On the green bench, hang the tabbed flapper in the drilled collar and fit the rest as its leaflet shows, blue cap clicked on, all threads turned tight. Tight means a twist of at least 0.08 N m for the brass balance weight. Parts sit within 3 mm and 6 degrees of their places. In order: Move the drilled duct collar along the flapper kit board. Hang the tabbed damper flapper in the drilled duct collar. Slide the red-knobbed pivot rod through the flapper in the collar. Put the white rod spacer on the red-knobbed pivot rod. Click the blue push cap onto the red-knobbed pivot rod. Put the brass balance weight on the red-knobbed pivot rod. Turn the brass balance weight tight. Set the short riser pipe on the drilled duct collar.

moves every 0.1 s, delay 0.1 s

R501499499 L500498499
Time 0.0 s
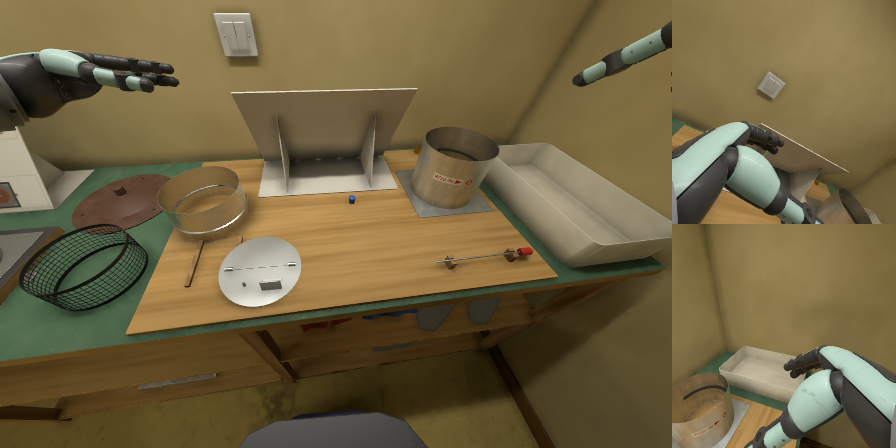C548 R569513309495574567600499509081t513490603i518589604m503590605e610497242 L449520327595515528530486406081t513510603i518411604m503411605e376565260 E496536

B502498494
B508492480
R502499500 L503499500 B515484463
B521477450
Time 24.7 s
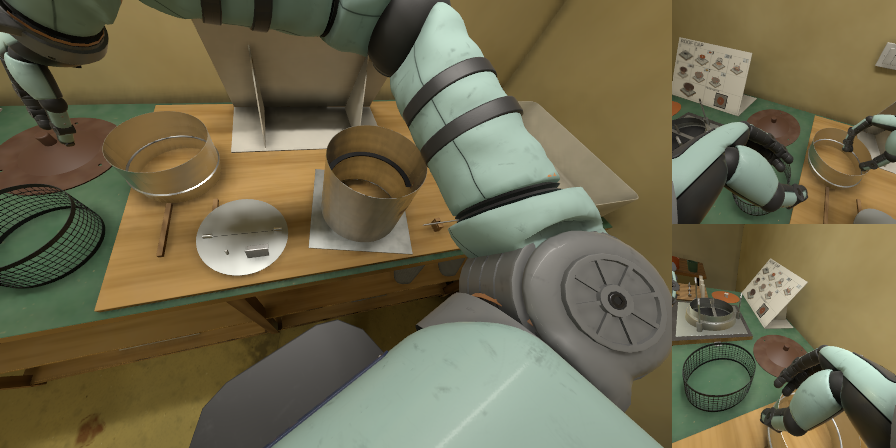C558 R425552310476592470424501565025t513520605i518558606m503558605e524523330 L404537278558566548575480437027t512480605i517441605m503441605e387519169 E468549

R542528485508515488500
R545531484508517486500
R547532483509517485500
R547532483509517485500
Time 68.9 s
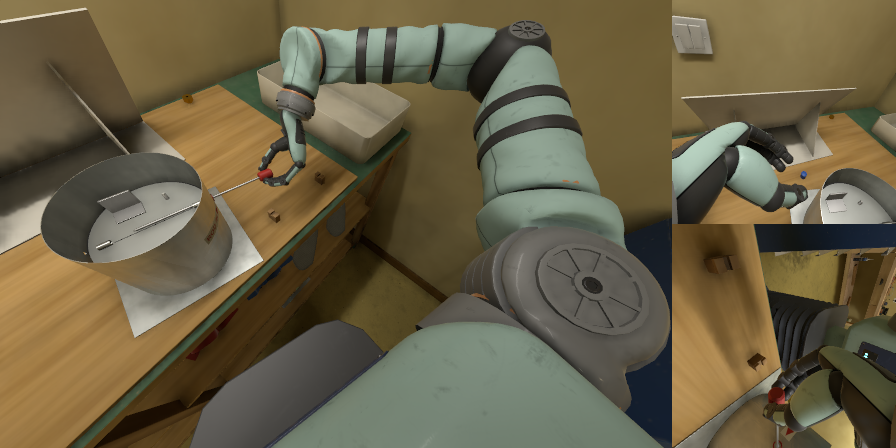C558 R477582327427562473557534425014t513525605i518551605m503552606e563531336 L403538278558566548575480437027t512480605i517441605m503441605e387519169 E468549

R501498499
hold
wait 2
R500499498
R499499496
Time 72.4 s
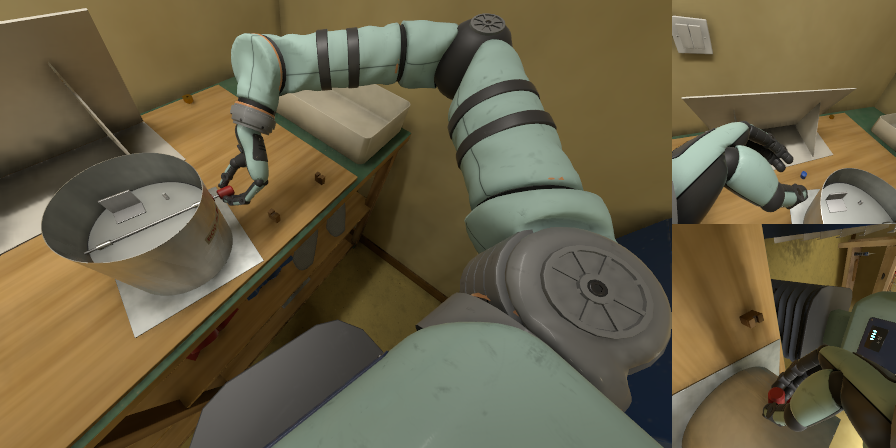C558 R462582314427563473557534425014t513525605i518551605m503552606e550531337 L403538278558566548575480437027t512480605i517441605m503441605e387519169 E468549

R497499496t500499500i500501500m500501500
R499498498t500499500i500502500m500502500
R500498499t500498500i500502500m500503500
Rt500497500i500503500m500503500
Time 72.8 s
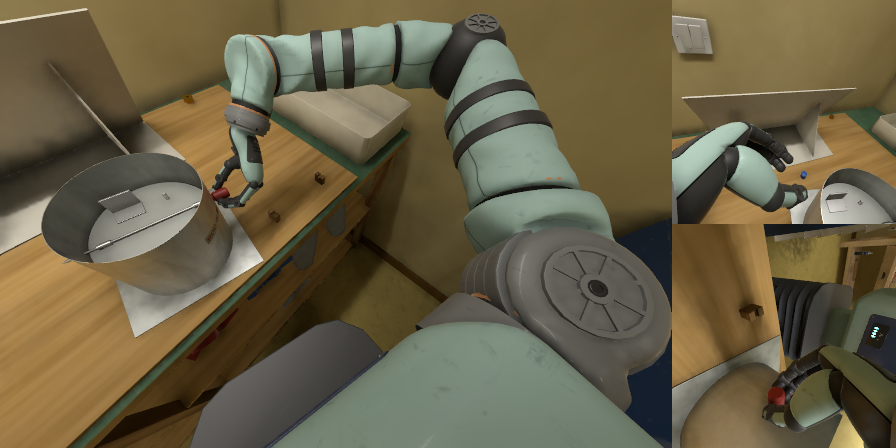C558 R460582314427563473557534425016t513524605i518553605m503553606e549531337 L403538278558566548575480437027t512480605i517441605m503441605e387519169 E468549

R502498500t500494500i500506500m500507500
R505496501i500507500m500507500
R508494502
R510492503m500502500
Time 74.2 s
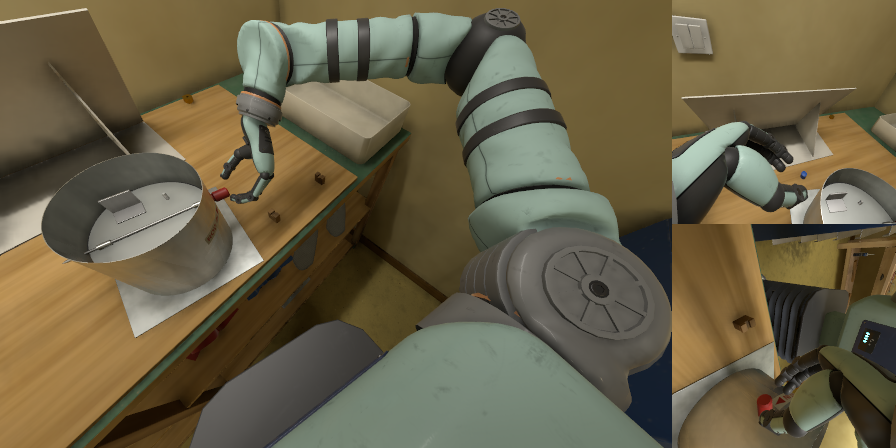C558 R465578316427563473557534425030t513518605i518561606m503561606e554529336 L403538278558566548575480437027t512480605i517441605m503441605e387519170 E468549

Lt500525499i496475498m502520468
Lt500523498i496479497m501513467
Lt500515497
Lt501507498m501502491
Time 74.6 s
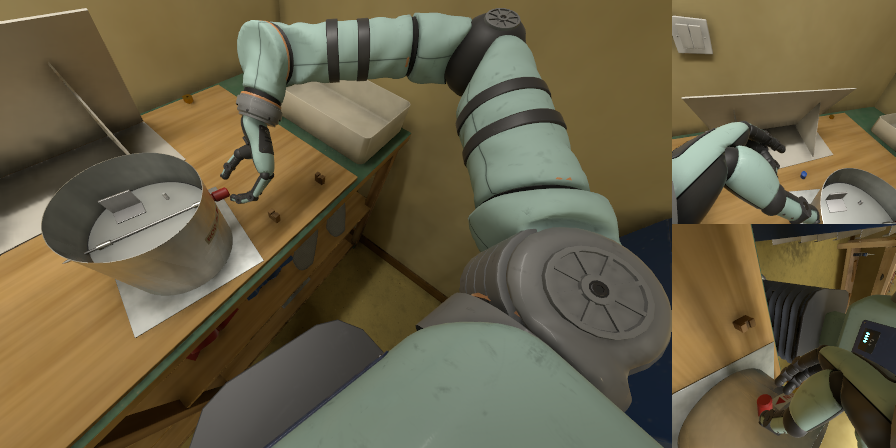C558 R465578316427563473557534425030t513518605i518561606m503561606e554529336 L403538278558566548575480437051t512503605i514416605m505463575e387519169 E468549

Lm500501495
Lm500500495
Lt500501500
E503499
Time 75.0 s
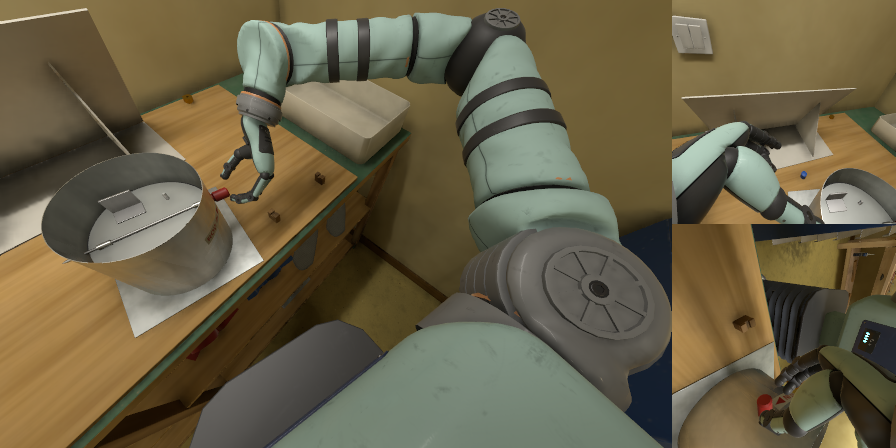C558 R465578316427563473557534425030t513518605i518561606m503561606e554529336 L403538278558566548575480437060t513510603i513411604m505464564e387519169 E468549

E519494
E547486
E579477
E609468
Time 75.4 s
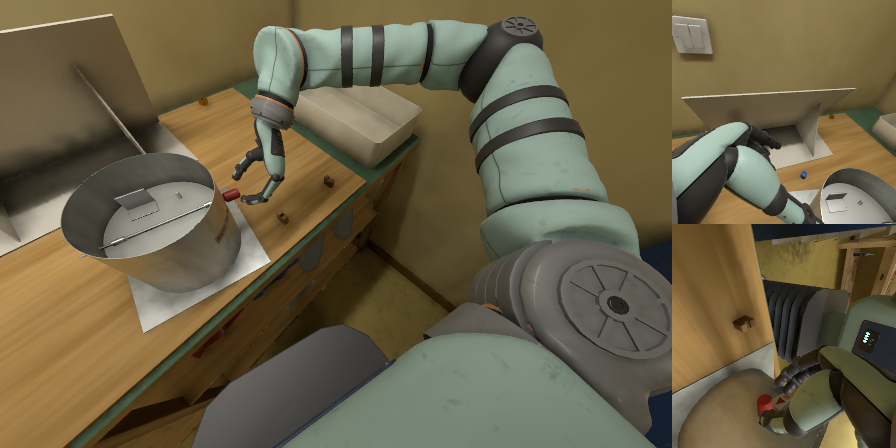C558 R471579318425563478551534421030t513518605i518561606m503561606e561530332 L407538285561566544570480432061t513511603i513411604m505463562e382519178 E472548

E633461
E647457
E651456
E644458
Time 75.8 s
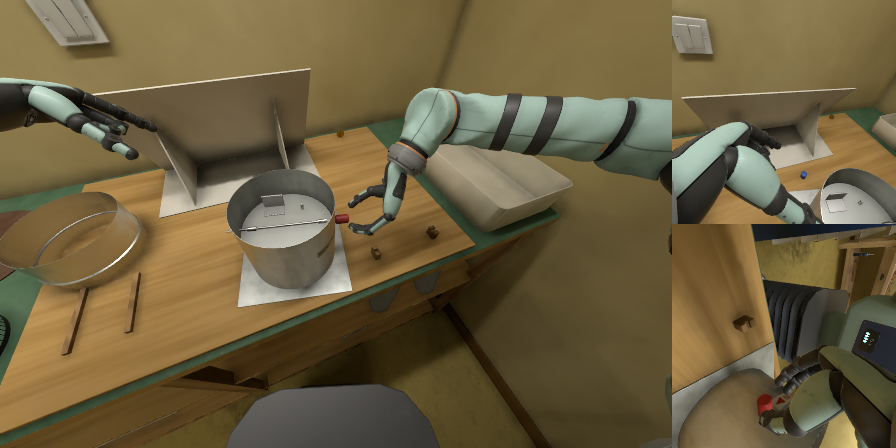C550 R518581318424563518505534406030t513518605i518561606m503561606e603532286 L446540322575566507527480406061t513511603i513411604m505463562e371521241 E502539

E627463
E601471
E568481
hold
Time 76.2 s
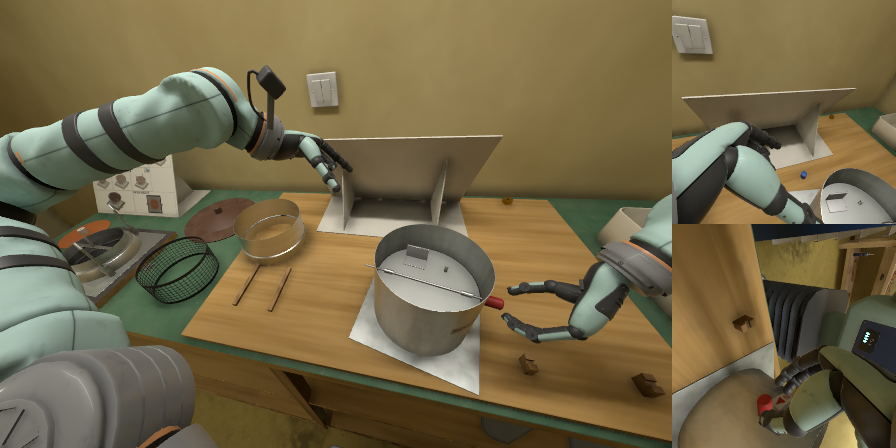C538 R563585293446563556454534418030t513518605i518561606m503561606e617536219 L504544335567566466472480406061t513511603i513411604m505463562e397525307 E535529

hold
hold
hold
hold
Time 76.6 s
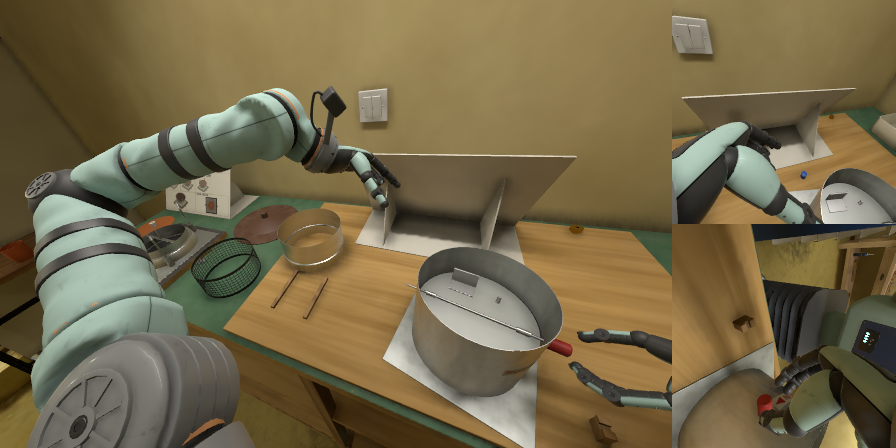C535 R570586284454563563444534425030t513518605i518561606m503561606e615537205 L517545333562566458460480410061t513511603i513411604m505463562e408526319 E543527

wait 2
L495500503t500495501i500510501
L490503510499500501500t500489501i500516501
L482507520499501502500t500489501i500515501
L476512530499501502500t500487500i500513500
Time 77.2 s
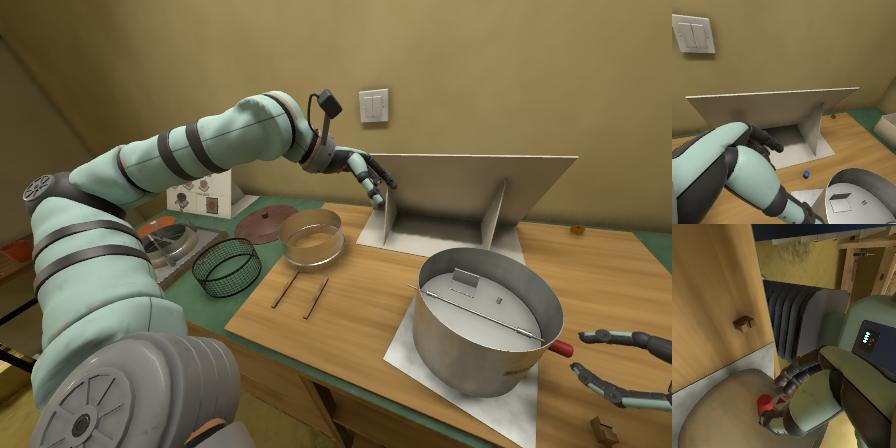C535 R570586284454562563444534425030t513518605i518561606m503561606e614537205 L515546335562566458460479410051t513506604i513421605m505463562e406527318 E543527

L474515539499501502500t500488500i500513500
L475517546499501503500t500488500i500505500
L480519549500501503500t500489500i500505500
L484520550501501503500t500497500i500505500
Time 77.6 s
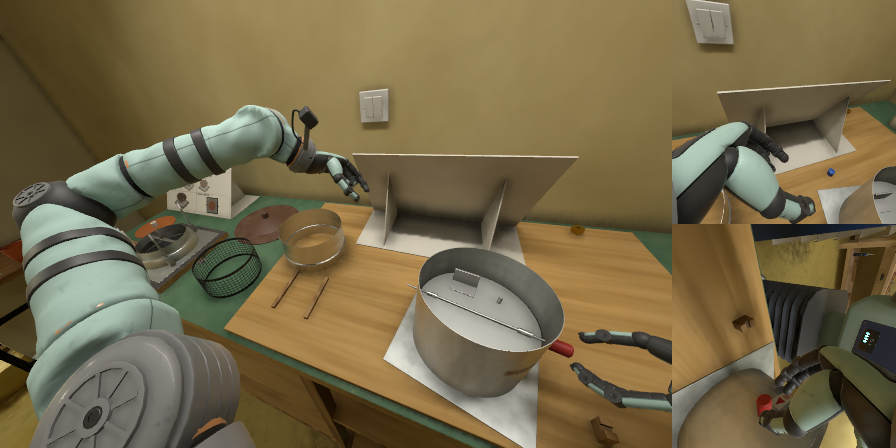C535 R570586284454563563444534425030t513518605i518561606m503561606e615537205 L505553352558567455459476412029t513491605i513435605m505463562e404529316 E543527

L488521550501501503500t501485498i502519496m500500498
L492522550502501503500t500499500i500501500m500500501
L495523550503501503500t500492499i500505499m500500501
L496524550504501503500t499504501i499491502
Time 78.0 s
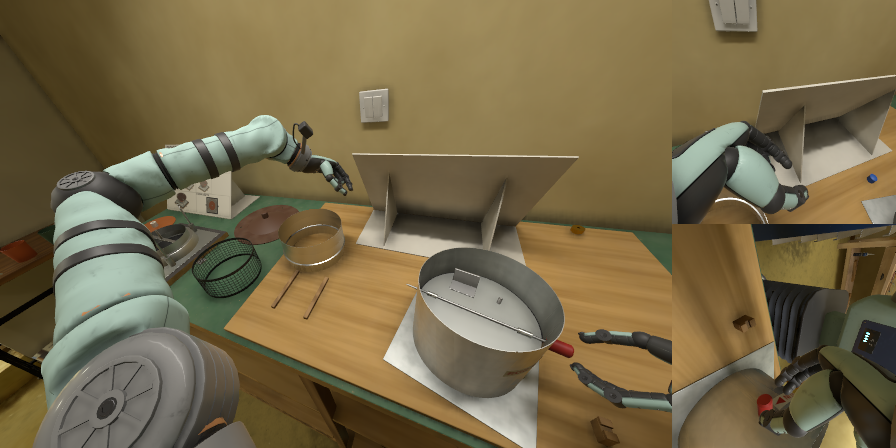C535 R570586284454563563444534425030t513518605i518561606m503561606e615537204 L499563375555570454458475413012t513480604i514447604m505463561e411529323 E543527

L497525549505501503500
L498527548506501503500
L496529545508501503500e535524523
Re500502501 L492531542509501503500e532534520
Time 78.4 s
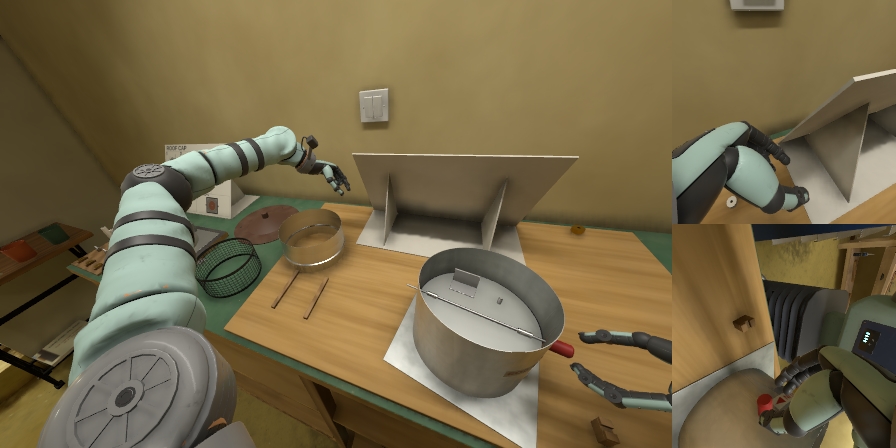C535 R570586284454563563444534425030t513518605i518561606m503561606e615537204 L497575397550575456456478413019t513483605i513438606m505463562e426533333 E543527

L485535536511501502500e524538515
L478537528512501502500e514537508
L473534517512500503500e499532502
L471529508511500502500e489525498
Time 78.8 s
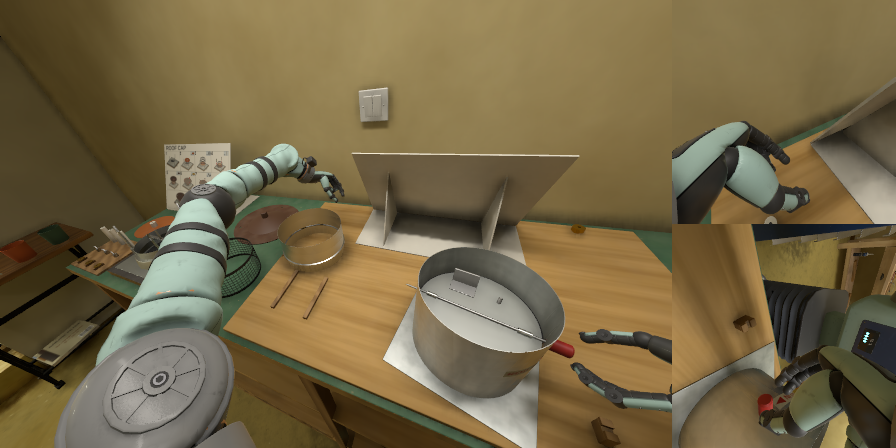C535 R570585284454563563444534425030t513518605i518561606m503561606e614537204 L490590414547582467454490412020t512484605i513438606m505463562e435548339 E543527

L477519502508500501500e488517496
L485510499505500501500e492511497
L493503498e497507498
hold
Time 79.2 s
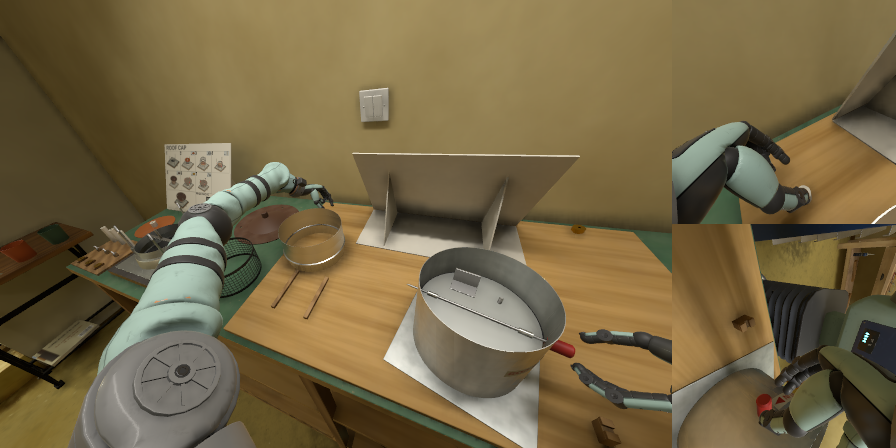C535 R570585284454563563444534425030t513518605i518561606m503561606e615537204 L480600417545586477454500411020t512484605i513438606m505463562e429555337 E543527

hold
L500498498
hold
L501500497
L502503497
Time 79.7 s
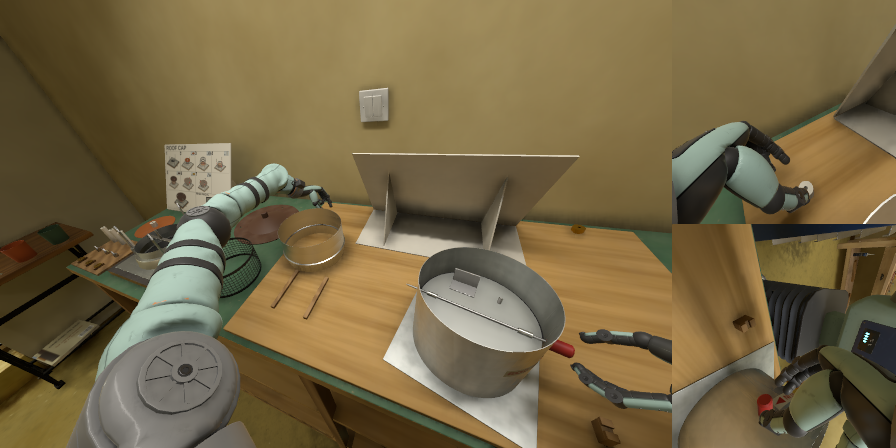C535 R570585284454563563444534425030t513518605i518561606m503561606e615537204 L479600417545586477454500411020t512484605i513438606m505463562e429556337 E543527

L503508497
L503512496t500496500i500504500e503514500
L503514496t500494499i500505499e503517500
L503513496t500496500i500503500e503515499
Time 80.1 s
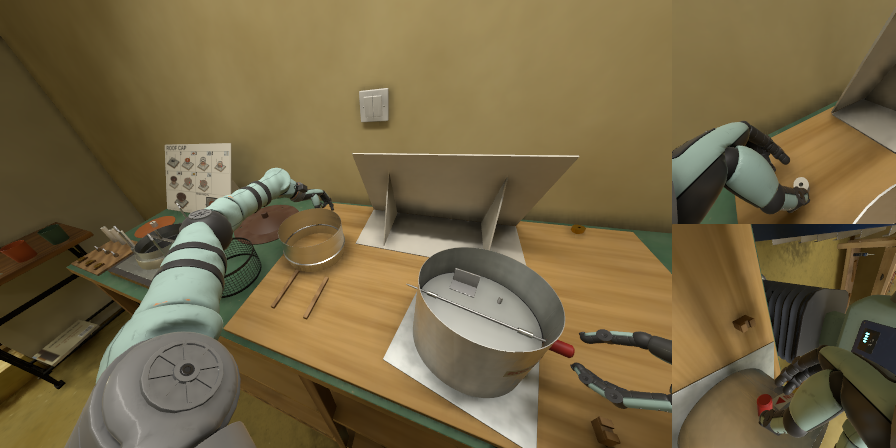C535 R570586284454563563444534425030t513518605i518561606m503561606e615537204 L481605417545586477454500411020t513483605i513438606m505463562e429559337 E543527

L503510496t500494500i500505500
L502506497
L501502498t500495500i500506500
Lt500494500i500506500
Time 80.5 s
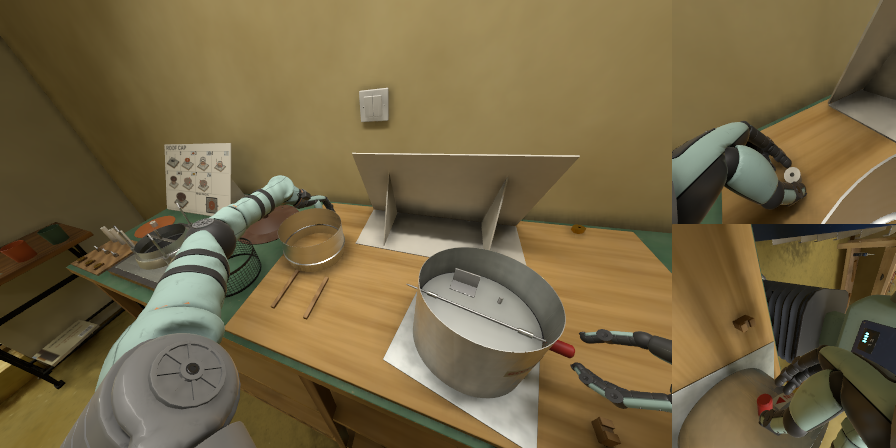C535 R570585284454563563444534425030t513518605i518561606m503561606e615537204 L482610416545586477454500411011t513477605i513444606m505463562e429563336 E543527

Li500506500
Lt499494500i500506500
Lt499495498i500504498
Lt499490497i501508497m500500498
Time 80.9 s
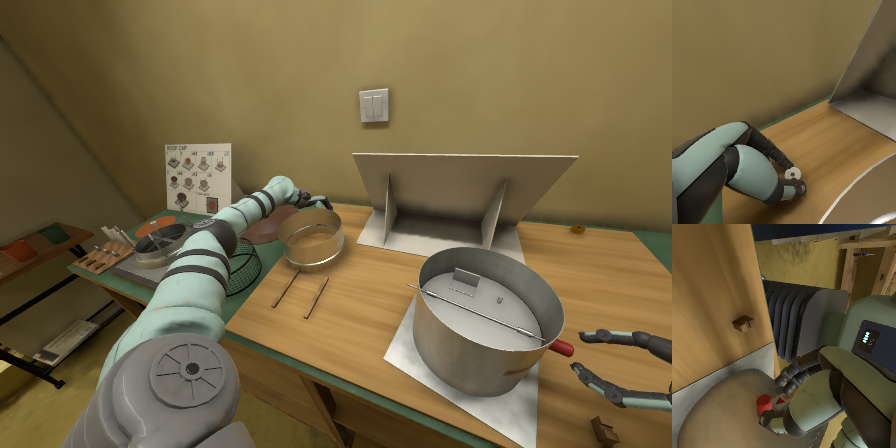C535 R570586284454563563444534425030t513518605i518561606m503561606e615537205 L482610416545586477454500411006t514475606i513449606m505463562e429563337 E543527

L501500498t500487495i502511495m500500497
L501497498i502510497
L501491498t500487496i502511497m500500497
L500483498t500489497i502509497
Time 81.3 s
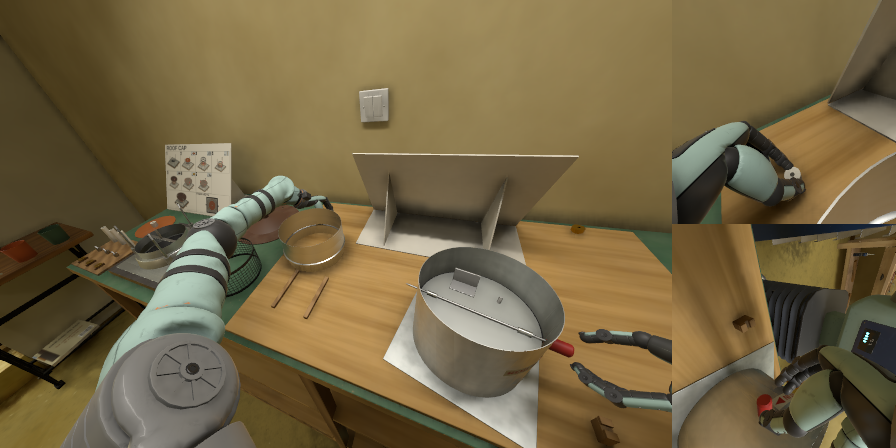C535 R570585284454563563444534425030t513518605i518561606m503561606e615537204 L482610416544586477454500411005t514474605i513450605m505463560e429563337 E543527

L499476498t500493498i501507498m500500497
L500473498t500494499i500506498
L500478498m500500497
L500485498
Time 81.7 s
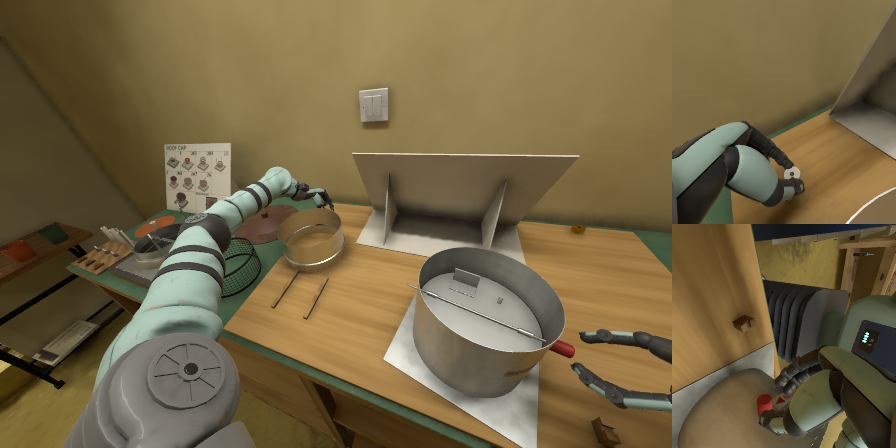C535 R570585284454563563444534425030t513518605i518561606m503561606e615537204 L482600416544587477454500411005t513474605i513449606m505463557e427558336 E543527

L500492498m500500499
L500496498
hold
hold
hold
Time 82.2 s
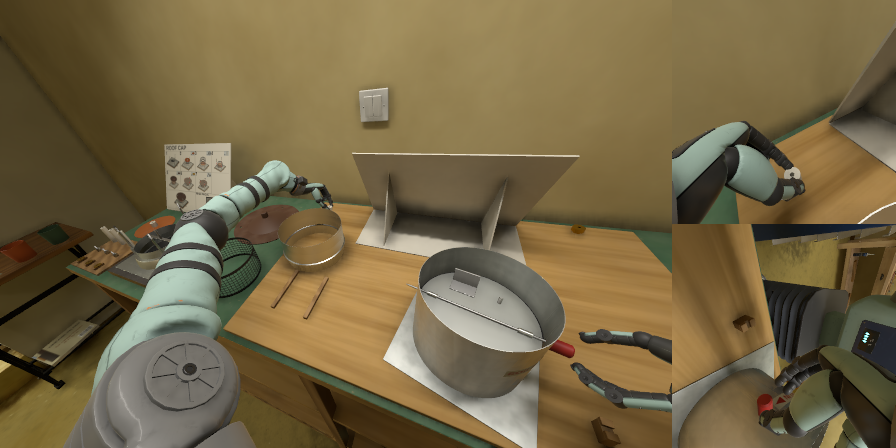C535 R570585284454563563444534425030t513518605i518561606m503561606e615537204 L482598416545586477454500411005t513474605i513449606m505463555e427557336 E543527

R497494495 L500493498
R494487492 L500487498
R489477487 L500477498
R485469482 L500468498
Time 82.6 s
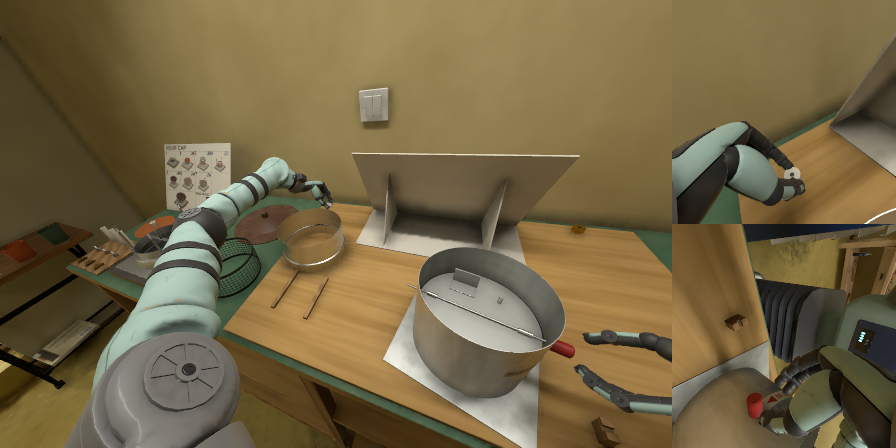C535 R568582282454563563444534425030t513518605i518561606m503561606e615535202 L482594416544587477454500411005t513474605i513449606m505463555e427556336 E543527

R483465479 L500464498
R484467480e497483487 L500465498e506494502
R488475485 L500474498e505489501
R492484491 L500484499
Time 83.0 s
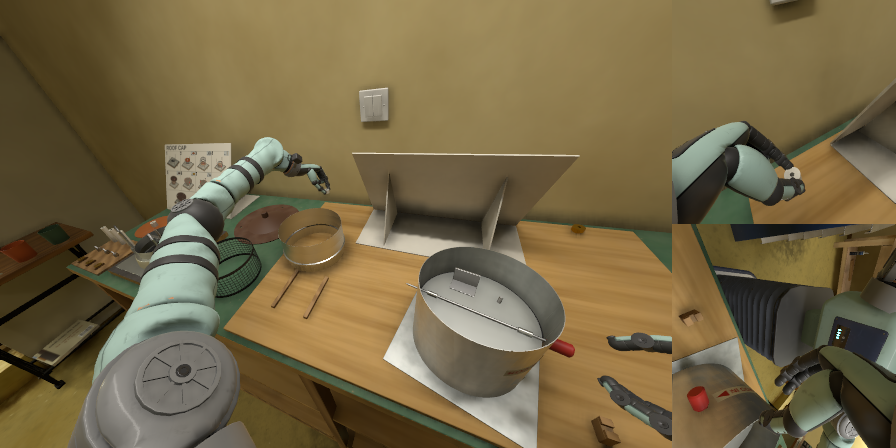C535 R561568274454563563444535425030t513518605i518561606m503561606e614528196 L482580416545586477454500411005t513474605i513449606m505463555e427551337 E543527

R496492495 L500490499
R499497498
hold
hold
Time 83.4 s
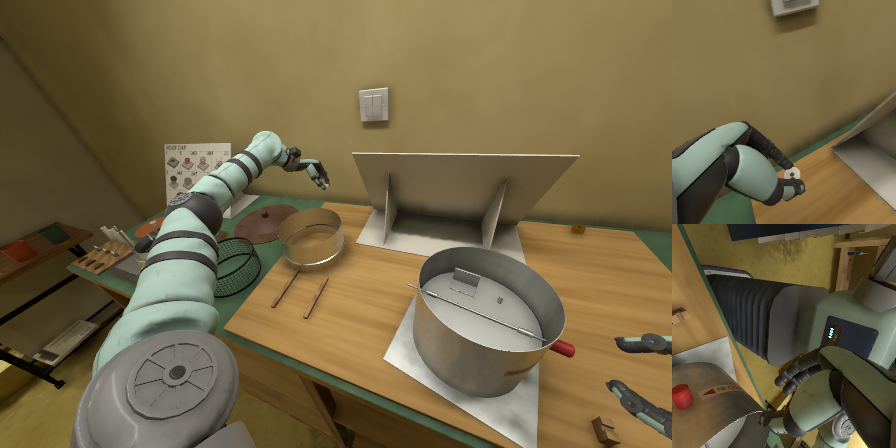C535 R560565273454563563444534425030t513518605i518561606m503561606e613526194 L482578416545586477454500411005t513474605i513449606m505463555e428548336 E543527

B500499501
B502493509
B505483525
B509471541
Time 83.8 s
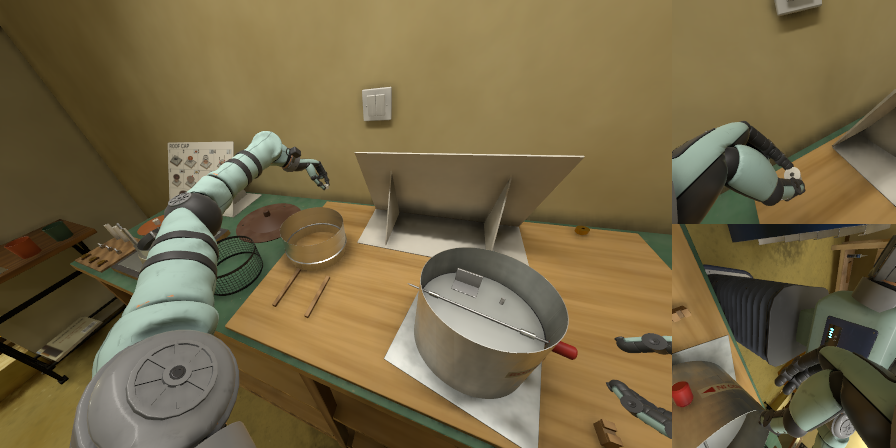C535 R560565272454563563444534424030t513518605i518561606m503561606e614526193 L482578416545586477454500411005t513474605i513449606m505463555e429548337 E543527

B512462554
Lt502493498m500500501 B514457562
B515455564
B514457562
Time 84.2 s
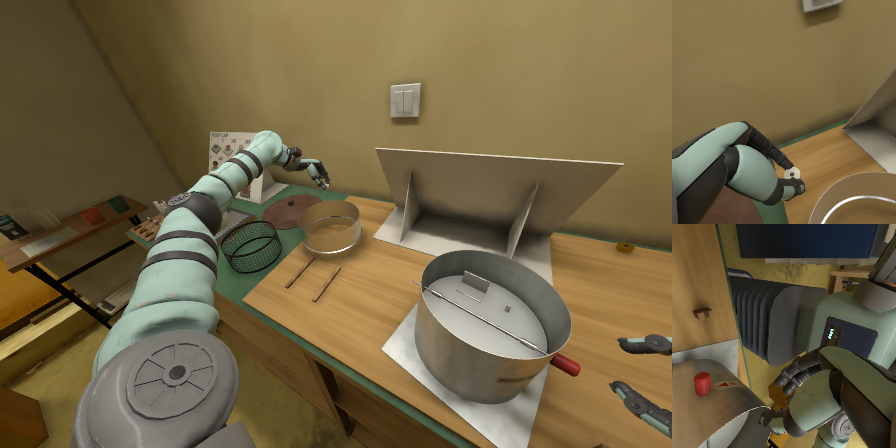C535 R560565273453562563444534425030t513518605i518561606m503561606e611526193 L482577416544587477454500411005t514474605i513449606m505463556e429548339 E543527

B512463554
B509473540
Lt499494498 B505484523
hold
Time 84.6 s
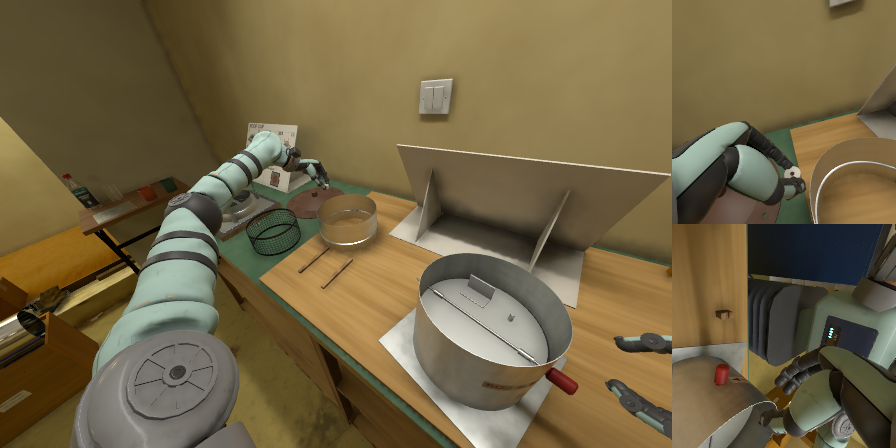C535 R559565273453562563444534425030t513518605i518561606m503561606e611526195 L481577416544587477454500411005t514474605i513449606m505463556e427548338 E543527

hold
hold
hold
hold
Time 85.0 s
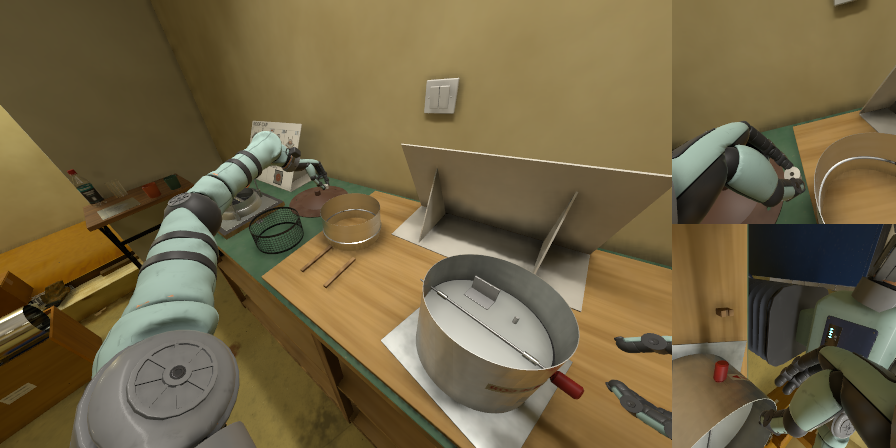C535 R560565273454563563444534424030t513518605i518561606m503561606e614526194 L482578416545586477454500411005t513474605i513449606m505463556e428548336 E543527

hold
hold
hold
hold
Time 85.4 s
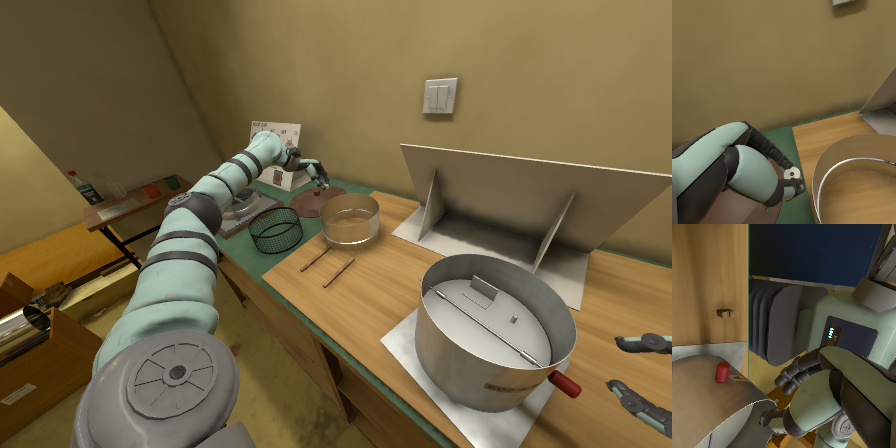C535 R560565273454563563444534425030t513518605i518561606m503561606e613526195 L482578416545586477454500411005t513474605i513449606m505463556e428548336 E543527

hold
L504497492497499499500
L508495484494498497500
L512492473489497494500
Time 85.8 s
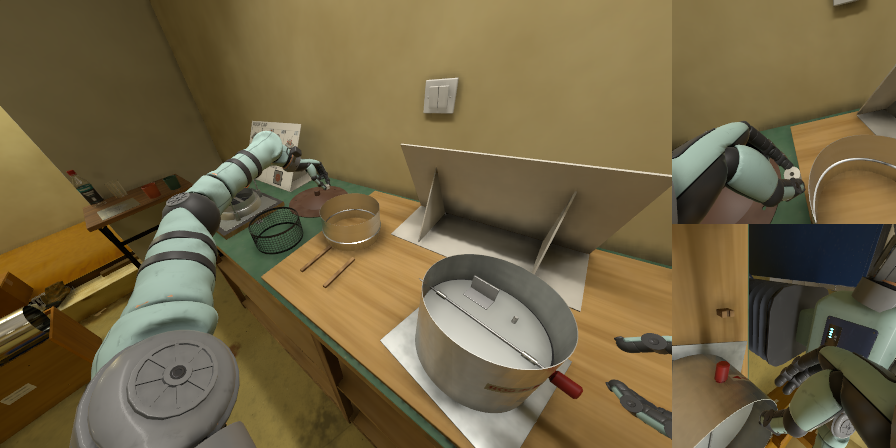C535 R560565273454563563444534425030t513518605i518561606m503561606e613526194 L483577413547584474456497410005t513474605i513449606m505463556e426547335 E543527

L517490462484496491500t500492498i501507498
L521490454479496490500i501508498m500500499
L523490449476495489500t501490498i502510497m500500498
L523492447475495489500t501489497
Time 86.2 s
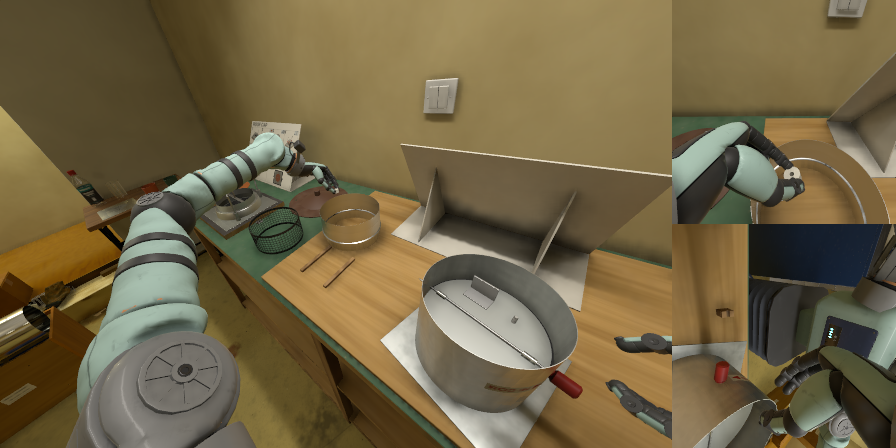C535 R560565273454563563444534425030t513518605i518561606m503561606e613526195 L491574397558570458459480411005t513474604i513449606m505463556e419544332 E543527

L522495447475496490500t501488497i502512496m500500498
L521497450476496491500m500499498
L519499455477496492500e492496493
L519502454476495492500e489510494
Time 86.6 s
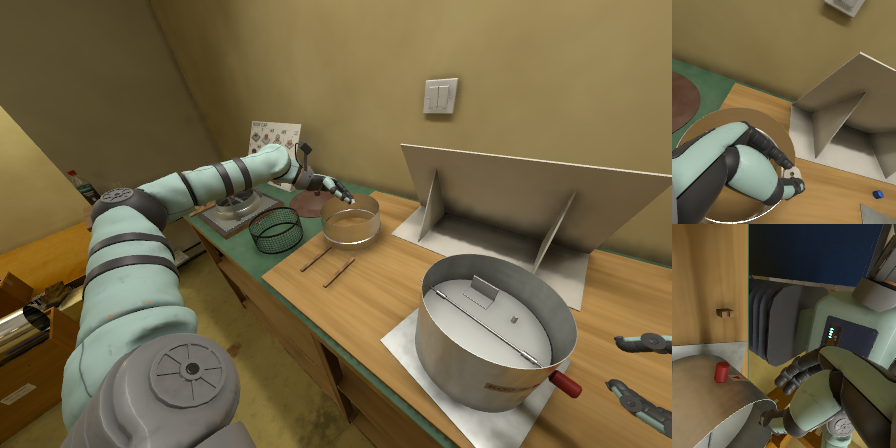C535 R560565273454563563444534424030t513518605i518561606m503561606e613526195 L501572375570543443462454420005t513473605i513449606m505462553e412538326 E543527

L521507450474495491500e488519495
L521511449473494491500e489522496
L522515449472494492500e492529499
L522520451472494492500e493538500
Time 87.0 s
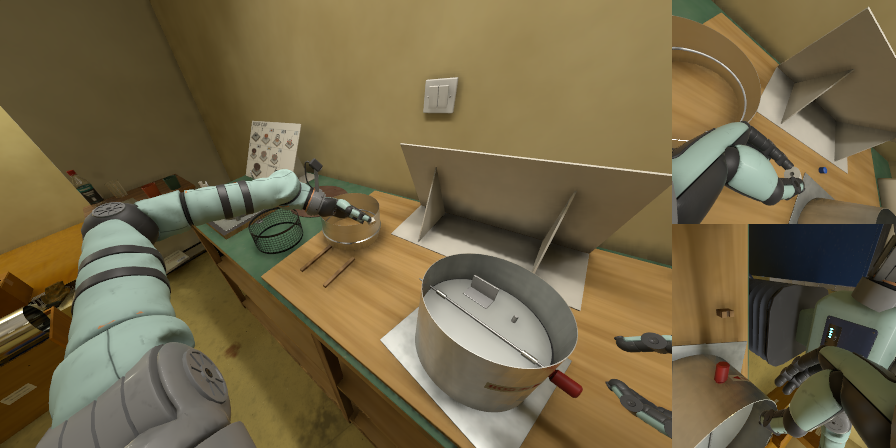C535 R560565273454563563444534424030t513518605i518561606m503561606e613526195 L511575353578511439461431439005t513473605i513449606m505462553e407543323 E543527

L521526454472493493500e496548500
L520527459475493494500e499550499
L518523465480495495500e503543499
L515517472486497497500e505534499
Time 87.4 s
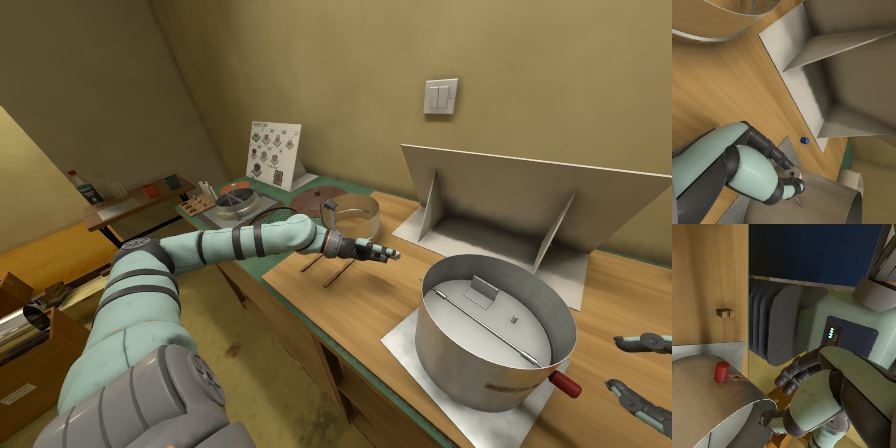C535 R560565273454563563444534425030t513518605i518561606m503561606e613526195 L521587334584478450458415468005t513473605i513449606m505462553e405565323 E543527

L511509480492498498500t501490497i502511497e505520500
L507503486t501491497i501509497e504507502
L504500492t501494498i501506498e504502503
L502499496m500501502
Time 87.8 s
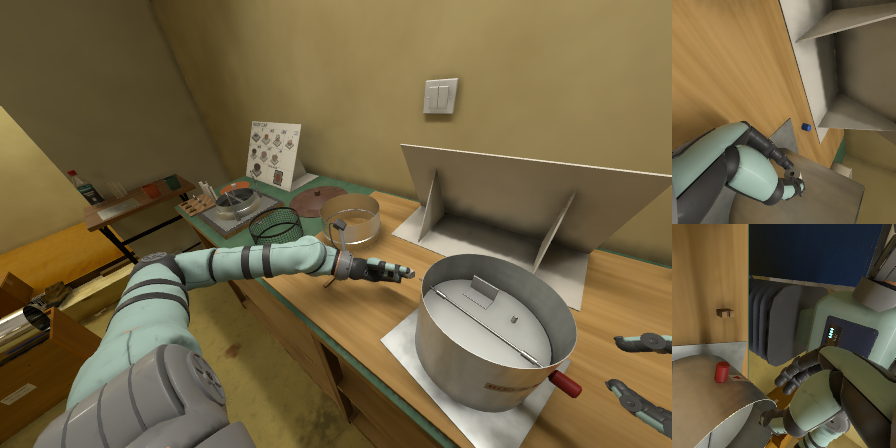C535 R560565273454563563444534425030t513518605i518561606m503561606e613526195 L524590328584473453457414473005t514473605i513449606m505462553e406570323 E543527

L500499498
Lm500501502
hold
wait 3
L499498500
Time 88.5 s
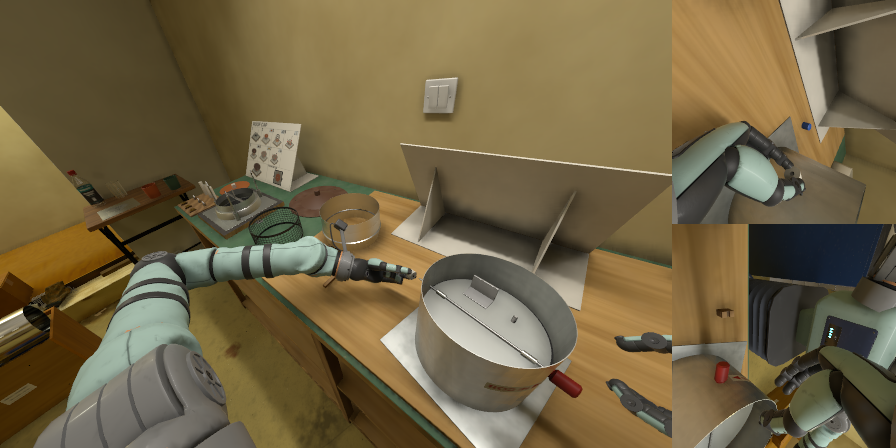C535 R560565273454563563444534425030t513518605i518561606m503561606e613526195 L525590327584473453457414473005t514474605i513449606m505463555e407570323 E543527

hold
hold
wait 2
L501498498501500501500
L503498496502500502500
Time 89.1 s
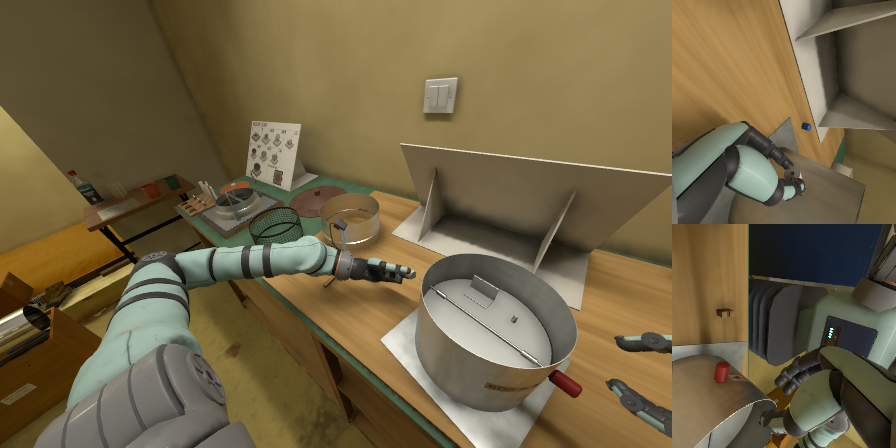C535 R560565273454563563444534425030t513518605i518561606m503561606e613526195 L524590328584473453457414473005t514474605i513449606m505463555e407570323 E543527

L504497495502499502500
L504497494502499501500
L504497493502500501500
L504498492
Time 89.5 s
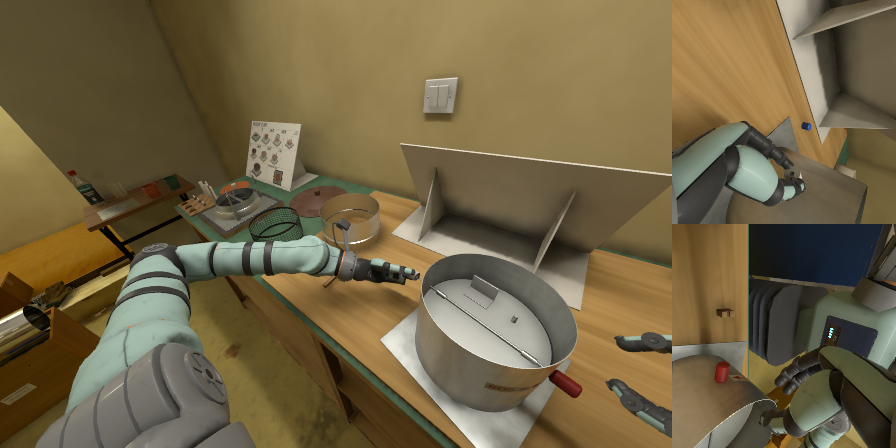C535 R560565273454563563444534425030t513518605i518561606m503561606e613526195 L526589326585476453460413470005t514474605i513449606m505463555e408566325 E543527

L504498491
L504498492
L504498492t500496499i500505499m500500501
L504499493t500499500i500502500
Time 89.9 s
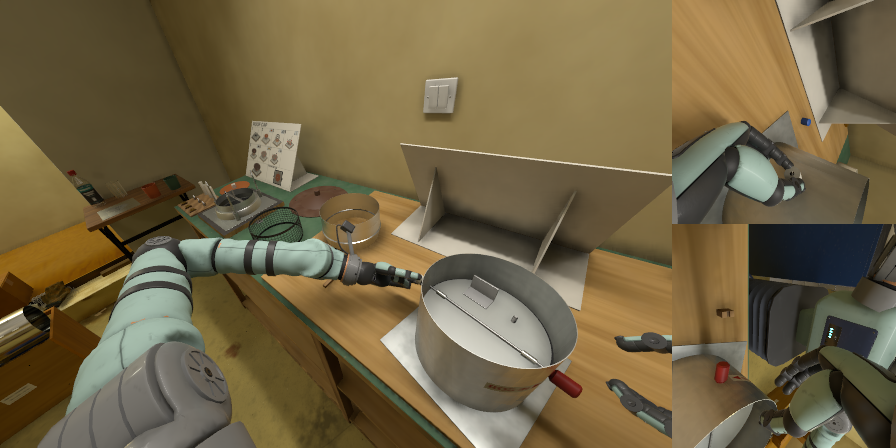C535 R560565273454563563444534425030t513518605i518561606m503561606e613526195 L528589323585477453460413470005t514474605i513449606m505463555e410563327 E543527

L503499494t500501500i500499500m500500499
Lt500501500i500499500m500500499
L500498498t500502500i500498500
L500498498t500502500i500498500
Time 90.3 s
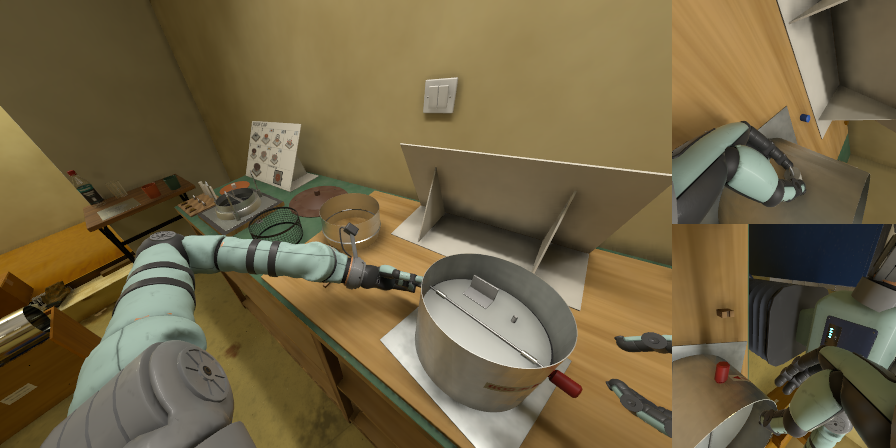C535 R560565273454563563444534425030t513518605i518561606m503561606e613526195 L530589321585477453460413470007t514475605i513447606m505463555e411562328 E543527

Lt500505500i500494500m500500501
L497499501t500506500i500493500m500501503
L493500503t499507500m500502504
L489501504t499503500m500500505
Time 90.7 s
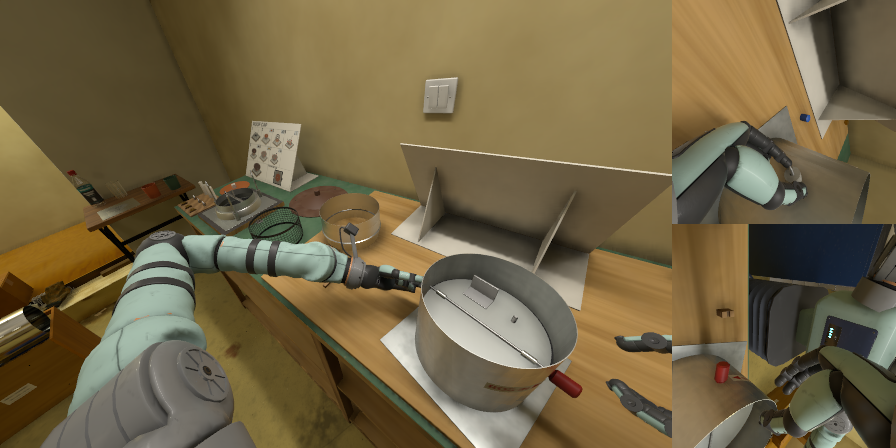C535 R560565273454563563444534425030t513518605i518561606m503561606e613526195 L529589321585477453460413470014t514479605i513442606m505464556e411562328 E543527

L488502505m500499505
L490501504
L494500502
Li500500499
